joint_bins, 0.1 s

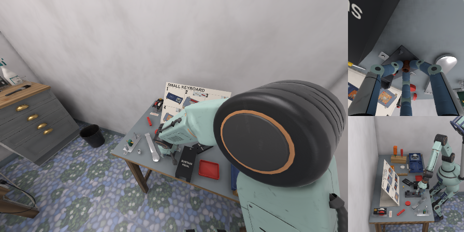R joints -34 20 114 -42 27 -15, 435 240 27, 35 -2 -94, 11 99 2, 17, tips 0 -16 147, 15 9 147, -13 8 147. Torso joints 211. Base. Camera 60 210 617, 75 0 -66, 0 -100 0

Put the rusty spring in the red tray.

128 128 128 128 128 128 1 128 125 127 130 129 128 129 127 128 128 128 128 128
